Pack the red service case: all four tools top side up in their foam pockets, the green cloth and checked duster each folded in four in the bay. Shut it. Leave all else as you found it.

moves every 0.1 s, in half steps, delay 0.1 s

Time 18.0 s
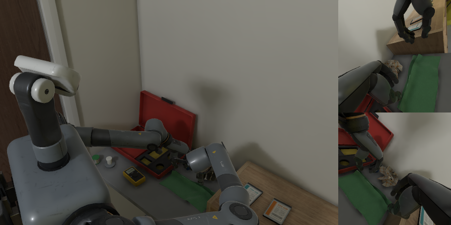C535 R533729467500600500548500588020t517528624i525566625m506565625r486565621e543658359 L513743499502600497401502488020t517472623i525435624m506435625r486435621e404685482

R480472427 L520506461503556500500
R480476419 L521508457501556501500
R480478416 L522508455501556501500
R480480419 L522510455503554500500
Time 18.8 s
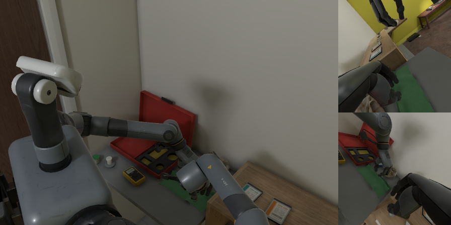C535 R524717435500600501545499589020t517528624i525566625m506565625r486565621e550648332 L520744482501600500422500563020t517472623i525435624m506435625r486435621e419679488

R493500499
L492502506
hold
hold
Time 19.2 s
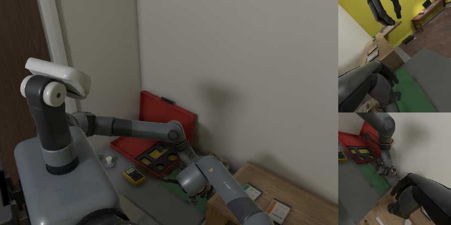C535 R524716433500600500545500589020t517528624i525566625m506565625r486565621e550648332 L521745481501600500426500568020t517472623i525435624m506435625r486435621e419679489

hold
hold
hold
hold
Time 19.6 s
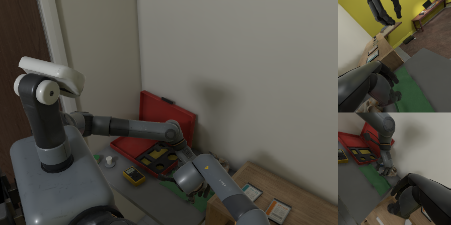C535 R522716433501600500545500589020t517528624i525566625m506565625r486565621e550648332 L520745482501600500426501567020t517472623i525435624m506435625r486435621e419679488

hold
R504504498
R500502500 L500502500
hold
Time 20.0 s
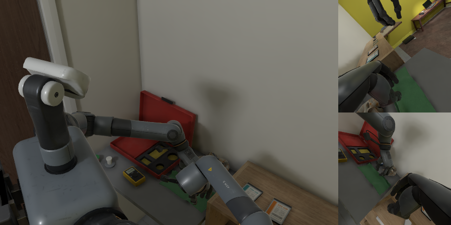C535 R524716433500600500545500589020t517528624i525566625m506565625r486565621e550648332 L521745481501600500426500567020t517472623i525435624m506435625r486435621e419679488

hold
hold
hold
L503522503500498500500t500506500i501494500m500494500r499494500
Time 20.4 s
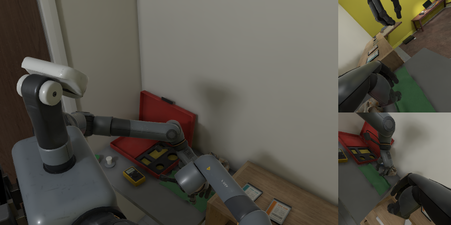C535 R523716433501600499545500589020t517528624i525566625m506565625r486565621e550648332 L521745482501600500426501567020t517472623i525435624m506435625r486435621e419679488

L502542507500494500500t500512500i501488500m500488500r499489500
L502558510500494500500t500516500i502484500m500484500r499485500
L502562510500494497500t500515500i501486500m500486500r499487500
L500554506r499491500
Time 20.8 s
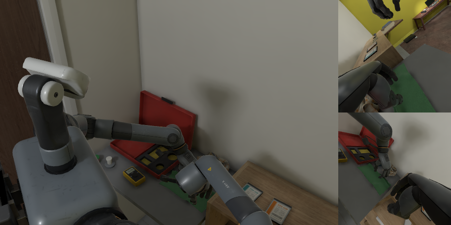C535 R523716433500600500545500589020t517528624i525566625m506565625r486565621e550648332 L521752483501600500424501565042t517482623i526424624m506424625r485424621e420682487

L501538501
L501518499
L501506499
hold
